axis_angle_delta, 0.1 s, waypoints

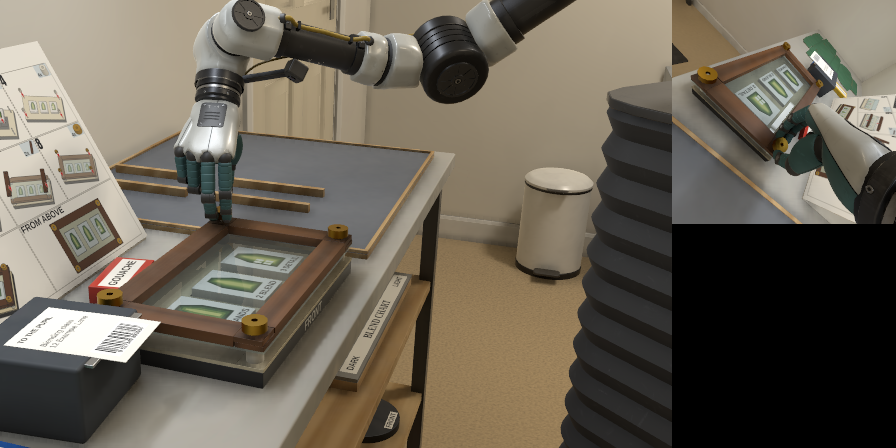R 534 -412 70, -1 0 -100, 62 78 0, 16, tips 15 32 123, 24 63 125, 6 63 125, -10 41 63, -21 40 57. Base. Camera 988 506 434, -53 -77 -35, -83 56 3

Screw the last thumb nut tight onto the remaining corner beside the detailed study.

position: 0.0 0.0 0.1; rotation: 0.00 0.00 -1.00 34.4; gripper: 0.2; thumb: 0.3 2.4 -0.9; index: -0.2 -1.2 -0.4; middle: -0.1 -1.5 -0.6; ring: 0.0 0.0 -0.2; little: 0.1 0.0 -0.2
base: 0.0 0.0 0.0
